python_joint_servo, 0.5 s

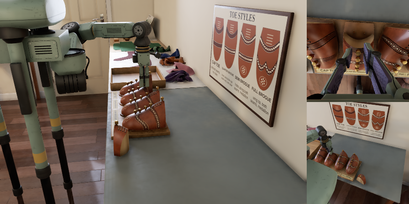R joints -99 108 72 127 65 93 -35, 527 178 920, 0 0 -100, 5 -100 0, 26. Torso joints 593. Base. Camera 405 -995 1312, 13 91 -39, 99 -15 -1
arm.servo_j([-1.730, 1.887, 1.251, 2.224, 1.132, 1.620, -0.611])
arm.gripper.move(0.026)
torso.move(0.593)
base.move(0.000, 0.000, 0.000)

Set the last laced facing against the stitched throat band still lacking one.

arm.servo_j([-1.707, 1.943, 1.130, 2.297, 1.010, 1.626, -0.705])
